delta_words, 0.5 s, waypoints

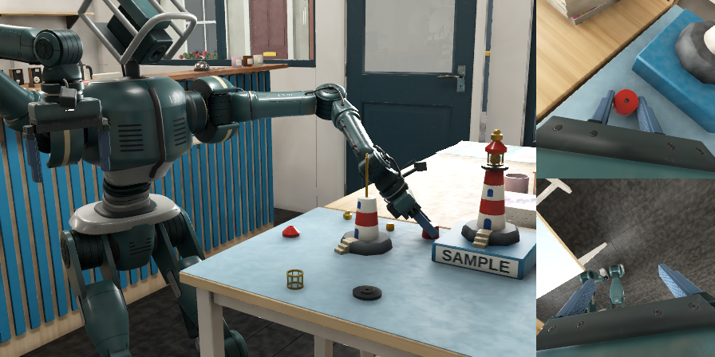R -351 223 1016, 0 100 0, -80 0 -59, 110. L 385 476 1381, 66 74 -7, -11 0 -99, 40. Base. Camera 497, -1 24 97, 100 3 0

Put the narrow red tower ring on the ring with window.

L left 5 up 48 near 2 ccw 2 close 39 B500500500
